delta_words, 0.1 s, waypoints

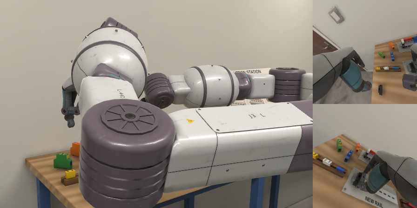R -84 392 1107, -4 100 1, -57 -3 82, 22, tips 22 29 154, 23 85 154, 8 56 80. L -191 246 915, 1 100 0, 91 -1 -42, 39, tips 21 -17 153, 21 -99 155, 9 -55 92. Camera 451, 0 20 98, 100 -2 0

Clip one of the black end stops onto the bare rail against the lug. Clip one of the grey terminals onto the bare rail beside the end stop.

R right 13 up 45 away 20 open 7t500494500i499507500m500499503 L right 0 open 1t500501500i500499500m500500500
